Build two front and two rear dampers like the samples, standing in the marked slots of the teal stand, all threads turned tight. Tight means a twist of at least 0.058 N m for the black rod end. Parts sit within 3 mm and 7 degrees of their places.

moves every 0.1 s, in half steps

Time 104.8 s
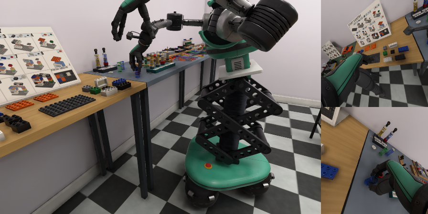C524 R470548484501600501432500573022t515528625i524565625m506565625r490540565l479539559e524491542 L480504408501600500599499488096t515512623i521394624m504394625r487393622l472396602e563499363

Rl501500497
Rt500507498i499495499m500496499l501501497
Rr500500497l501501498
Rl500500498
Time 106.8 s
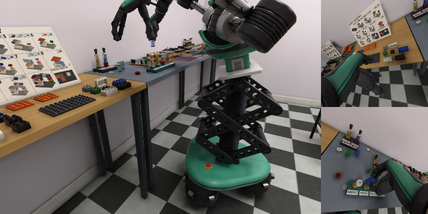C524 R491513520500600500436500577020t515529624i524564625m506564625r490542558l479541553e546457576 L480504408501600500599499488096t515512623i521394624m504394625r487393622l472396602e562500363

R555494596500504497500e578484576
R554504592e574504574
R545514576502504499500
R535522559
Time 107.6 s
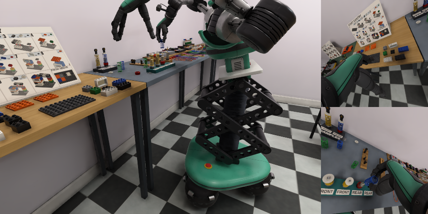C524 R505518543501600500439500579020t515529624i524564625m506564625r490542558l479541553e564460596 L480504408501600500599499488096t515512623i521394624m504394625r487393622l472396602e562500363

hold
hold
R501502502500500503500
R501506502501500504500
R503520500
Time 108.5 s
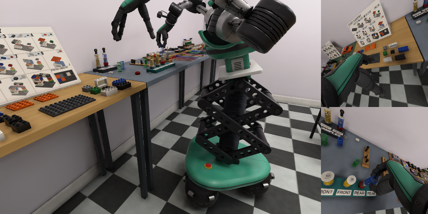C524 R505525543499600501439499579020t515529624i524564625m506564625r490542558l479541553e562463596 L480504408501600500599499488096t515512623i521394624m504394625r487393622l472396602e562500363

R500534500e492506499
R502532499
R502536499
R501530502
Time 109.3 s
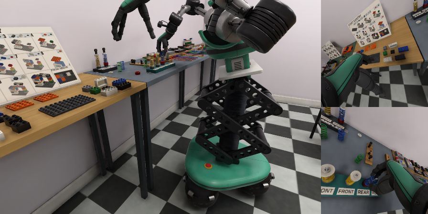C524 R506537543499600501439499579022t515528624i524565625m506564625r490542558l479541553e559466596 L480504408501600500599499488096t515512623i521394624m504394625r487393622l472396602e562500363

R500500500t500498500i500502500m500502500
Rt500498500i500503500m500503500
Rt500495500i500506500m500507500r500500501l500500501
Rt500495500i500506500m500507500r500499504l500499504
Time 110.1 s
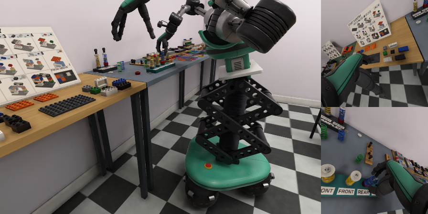C524 R505536543499600501439499579035t515522624i523572625m506572625r490541563l478540557e559466596 L480504408501600500599499488096t515512623i521394624m504394625r487393622l472396602e562500363

R487452500500494500500m500502500r500500502l500500502
R475434497500492500500
R449430496500490500500r500500502l501500501e502476486
R422438494500488500500r500499501e485480476
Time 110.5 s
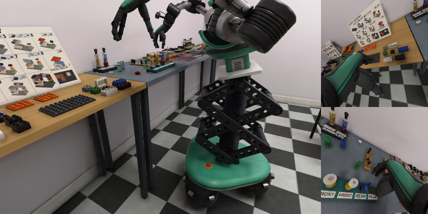C524 R500524543499600501435499576039t515520624i524574625m506574625r490541565l478540559e561462595 L480504408501600500599499488096t515512623i521394624m504394625r487393622l472396602e562500363

R402458497500488500500r500499501e469492473
R394480503500488500500l500499501e461504472
R390500511500488500500e455514471
R390512518500488500500e457518473
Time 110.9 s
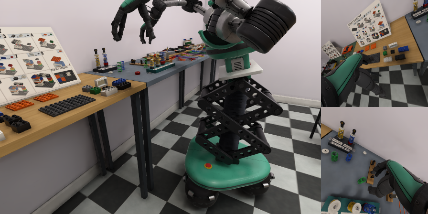C524 R478519543500600501428500570039t515520624i524574625m506574625r490540566l479539560e553463589 L480504408501600500599499488096t515512623i521394624m504394625r487393622l472396602e562500363

R392520527500488503500
R397530533500488503500
R402538539501488502500
R404542545500488500500e463536478
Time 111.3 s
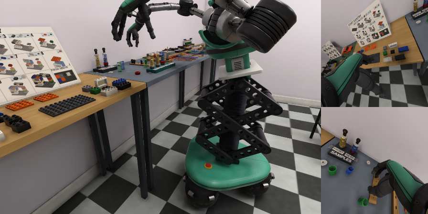C524 R456524550501600501422500563039t515520624i524574625m506574625r490540566l478539560e545469585 L480504408501600500599500488096t515512623i521394624m504394625r487393622l472396602e562500363

R409546552498488501500e467540480
R414550555500488503500e470546483
R421554558501488502500e469550479
R426560561501488502500e468552474
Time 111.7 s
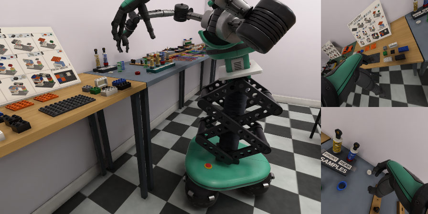C524 R440533559501600500418501557039t515520624i524574625m506574625r490540566l478539560e538478580 L480504408501600500599499488096t515512623i521394624m504394625r487393622l472396602e562500363

R436560558500490503500
R449560551501492502500
R465548537501494502500
R480540520501494502500
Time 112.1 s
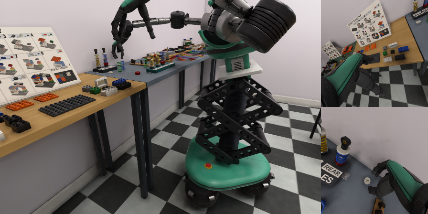C524 R427545571502600500414501551039t515520624i524574625m506574625r490540566l478539560e532488574 L479504408501600500599499488096t515512623i521394624m504394625r487393622l472396602e562500363

R492524509
R498510504
hold
hold
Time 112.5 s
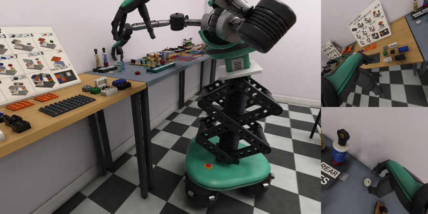C524 R426549573501600501413500549039t515520624i524574625m506574625r490540566l478539560e532490574 L480504408501600500599499488096t515512623i521394624m504394625r487393622l472396602e562500363

R500504500
R500516500
R502530499
R502536499
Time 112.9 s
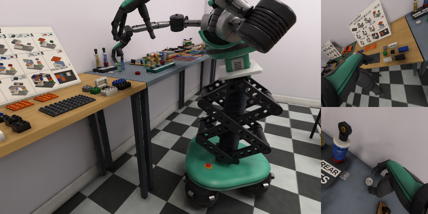C524 R426553572501600501413500549039t515520624i524574625m506574625r490540566l478539560e531492573 L480504408501600500599499488096t515512623i521394624m504394625r487393622l472396602e562500363

R500536500t500503500i500497500m500497500
R500526500t500505500i500495500m500495500
R500514500i500495500m500495500
Rt500504500i500495500m500495500
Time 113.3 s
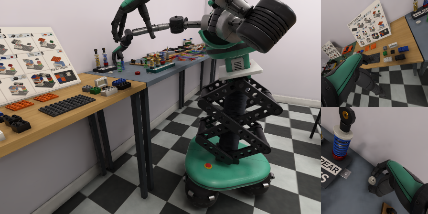C524 R426557573501600501413500549031t515523624i524570626m506569625r490540566l478539560e531495573 L480504408500600500599500488096t515512623i521394624m504394625r487393622l472396602e562500363

R502504499t500504500i500495500m500495500
Rt500504500
Rt501503500m500499500
Rt501506499i499497499m500498499r500500498l501500498
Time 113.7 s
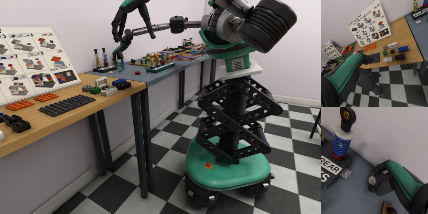C524 R426557572501600500413500549026t515525625i524566626m506566625r490540566l478539560e531495573 L480504408501600500599500488096t515512623i521394624m504394625r487393622l472396602e562500363

Rt501507499m500497499r500500497l501500497
Ri500497499
Ri500498500r500500497l500500497
Rr500500497
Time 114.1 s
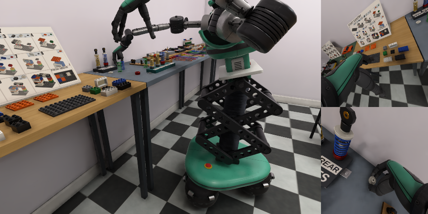C524 R426557572501600500413501549023t515526625i524564625m506564625r490540562l479539556e531495573 L480504408501600500599500488096t515512623i521394624m504394625r487393622l472396602e562500363

Rl500501498
R500502500r500501498
R500490500t500505499
R504476499500502500500t500504499m500499500r500501500
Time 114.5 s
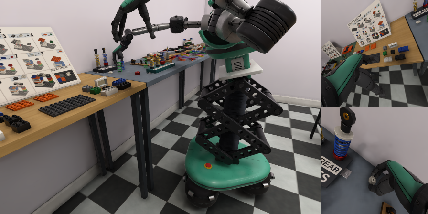C524 R426556572501600500413501549023t515527625i524565625m506565625r490541560l479540555e531494573 L480504408501600500599499488096t515512623i521394624m504394625r487393622l472396602e562500363

R522458493500506500500t500503500i500499500r500500501l500500501e515460524
R542446486500508500500t500502500r500500502l500500502
R565440476500510500500
R579442472500512500500r500500502
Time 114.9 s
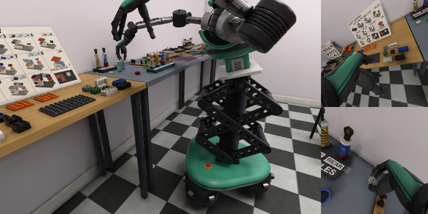C524 R436545569500600501416500555024t515526625i524565626m506565625r490541562l479540556e536485581 L480504408501600500599499488096t515512623i521394624m504394625r487393622l472396602e562500363

R589446468500514500500m500499500l500499501e549446548
R593450467499514498500t500502500r500500502e547448539
R595454466499514498500l500500501e547454535
R595458466499512498500e542466529
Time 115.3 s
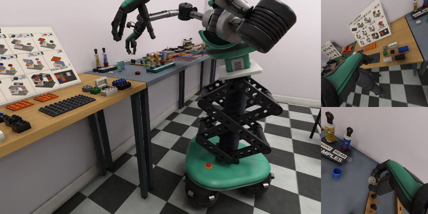C524 R455535562500600500422499563024t515526625i524565626m506565626r491541564l478539558e547475590 L480504408501600500599499488096t515512623i521394624m504394625r487393622l472396602e562500363

R595460466499512498500l501500501e541468524
R596462465500514497500e539472521
R599466465500514497500e535474516
R598468463500512497500e536472515
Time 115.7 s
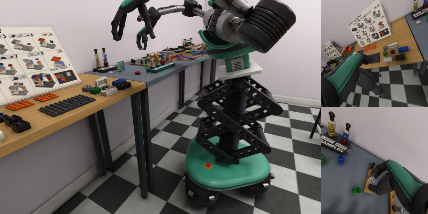C524 R475528555500600501429499570024t515526625i524565626m506565626r491541564l479539558e555468595 L480504408501600500599499488096t515512623i521394624m504394625r487393622l472396602e562500363

R601472464499512498500e534476512
R601478464498514497500t501502499e529480508
R598484463499514496500e522482506
R592490466500512497500e516484501
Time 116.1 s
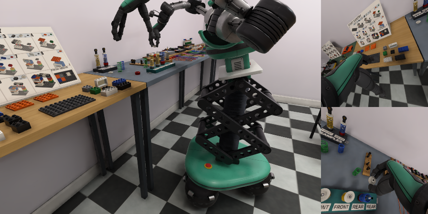C524 R496524547500600500435500576024t515526625i524565626m506565626r491541564l479539558e562464597 L480504408501600500599499488096t515512623i521394624m504394625r487393622l472396602e562500363

R572500473500508497500r500500501e510488500
R550508483500506497500
R527512489499504498500
R514514495499504498500
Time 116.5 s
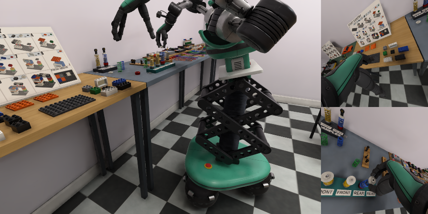C524 R505526544500600500439500579024t515526625i524565626m506565626r491541565l479539558e563463597 L480504408501600500599499488096t515512623i521394624m504394625r487393622l472396602e562500363

R504510499
R502504499
hold
hold
R500500500501500502500
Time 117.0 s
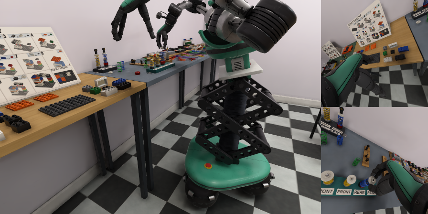C524 R505526544501600500439501579024t515526625i524565626m506565626r491541565l479539558e562463597 L480504408501600500599499488096t515512623i521394624m504394625r487393622l472396602e562500363

R500502500501500504500
R501506502
R501506502
R500506500
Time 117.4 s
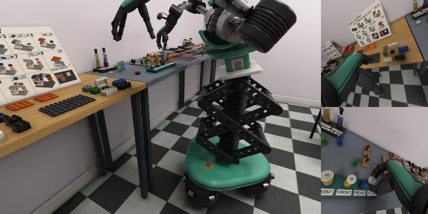C524 R506528544499600500439499579024t515526625i524565626m506565626r491541565l479539558e562463597 L480504408501600500599499488096t515512623i521394624m504394625r487393622l472396602e562500363

R500506500
hold
hold
hold
R500508500
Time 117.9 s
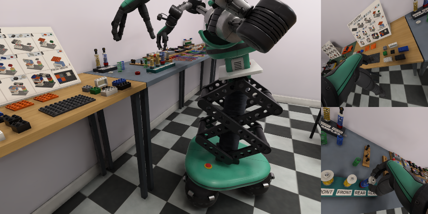C524 R505528544499600500439499579024t515526625i524565626m506565626r491541565l479539558e562464597 L480504408501600500599499488096t515512623i521394624m504394625r487393622l472396602e562500363

R500516500
R500520500
R500518500
R502514499
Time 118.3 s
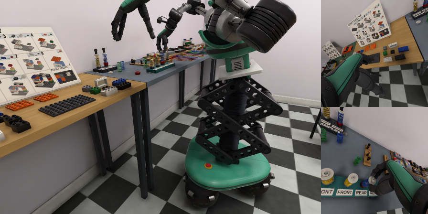C524 R505532544499600500439499579024t515526625i524565626m506565626r491541565l479539558e561465597 L480504408501600500599499488096t515512623i521394624m504394625r487393622l472396602e562500363

Rt500501500i500499500
R500504500i500499500m500499500
Rt500499500i500501500m500501500
Rt500499500i500502500m500502500
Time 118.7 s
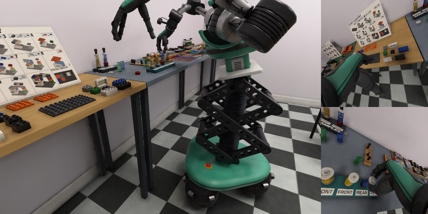C524 R505533544499600500439499579025t515525625i524565626m506565626r491541565l479539558e561466597 L480504408501600500599499488096t515512623i521394624m504394625r487393622l472396602e562500363

Rt500498500i500503500m500503500
Rt500497500i500503500m500503500
Rt500494500i500507500m500507500
Ri500507500m500507500l500500501
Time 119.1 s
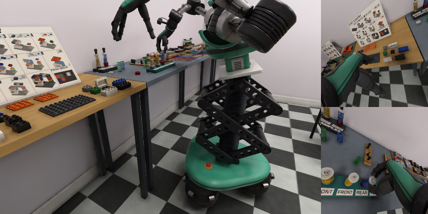C524 R505533544499600500439499579035t515521625i524571626m506571626r491541565l479539558e560466597 L480504408501600500599499488096t515512623i521394624m504394625r487393622l472396602e562500363

Rt500497500
hold
Rt500504500i500496500m500497500
R500488500500496500500t500506499i500497499m500497499
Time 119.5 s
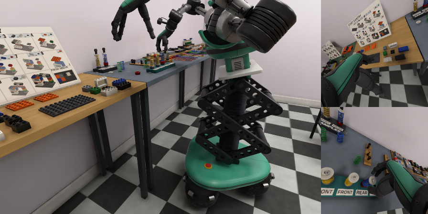C524 R506533544499600500439499579037t515521625i524572626m506573626r491541565l479539559e560466597 L480504408501600500599499488096t515512623i521394624m504394625r487393622l472396602e562500363

R500472500500488500500t500503500i500497500m500498500
R501452502500478500500t500504499i500497499m500498499e536486515
R502438506500472500500t501509498i499495499m500496499r499500499l500500499
R504432519500468500500t500501500i500499500m500499500r500500501l500500501
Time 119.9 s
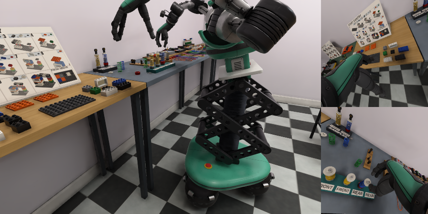C524 R506523544499600500427499568025t515528623i523568625m506569625r490541565l479539559e567464600 L480504408501600500599499488096t515512623i521394624m504394625r487393622l472396602e562500363

R507434532500466500500t500497501
R512446549499466498500i500502501l500500501
R514458562499464498500
R515474569500464500500i500501500
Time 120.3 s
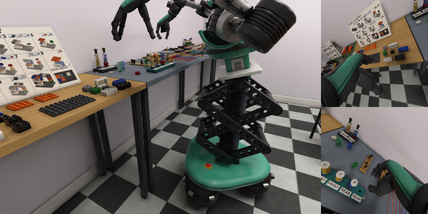C524 R508512555500600499412500547031t515524625i523570626m506570625r491541566l479539560e583470608 L480504408501600500599499488096t515512623i521394624m504394625r487393622l472396602e562500363

R516488574502464499500
R517498575502466499500
R515506576500466500500
R517514575500464500500
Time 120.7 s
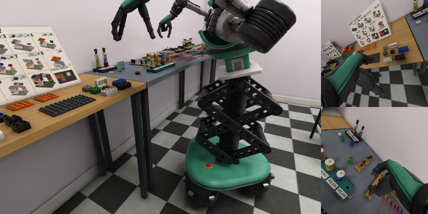C524 R511512571500600499403500524032t515523625i524570625m506570625r491541566l479539560e601483613 L480504408501600500599499488096t515512623i521394624m504394625r487393622l472396602e562500363

R516518574502464499500
R516524571503464500500
R514532568503464500500
R513538560500466500500
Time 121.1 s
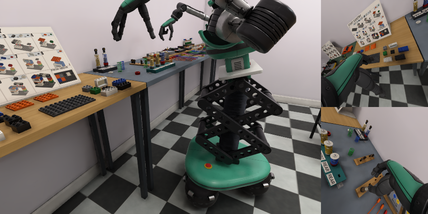C524 R514518585500600500400500498032t515523625i524570625m506570625r491541566l479539560e614494613 L480504408501600500599499488096t515512623i521394624m504394625r487393622l472396602e562500363

R510542550500470500500
R508538534502476499500
R505532516503482500500
R502518506
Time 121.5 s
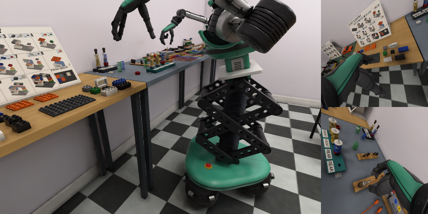C524 R516526591500600500402500482032t515523625i524570625m506570625r491541566l479539560e619498611 L480504408501600500599499488096t515512623i521394624m504394625r487393622l472396602e562500363

R501508502500496500500
R500500500
hold
hold
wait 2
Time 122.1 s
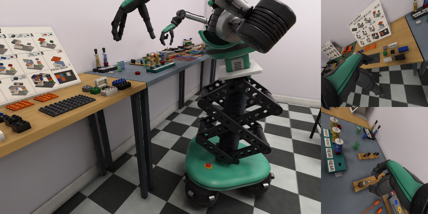C524 R516526591501600500402501481032t515523625i524570625m506570625r491541566l479539560e619498611 L480504408501600500599499488096t515512623i521394624m504394625r487393622l472396602e562500363

R500498500
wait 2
R502520499
R502542499e508514494
R500560500e511518494
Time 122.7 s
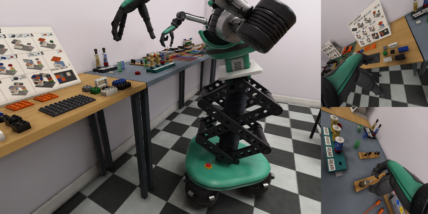C524 R516530591501600500402501481032t515523625i524570625m506570625r491541566l479539560e620499611 L480504408501600500599499488096t515512623i521394624m504394625r487393622l472396602e562500363

R500566500
R500558500
R502544499t500504500i500497500m500497500
R500524500t500506500i500495500m500495500
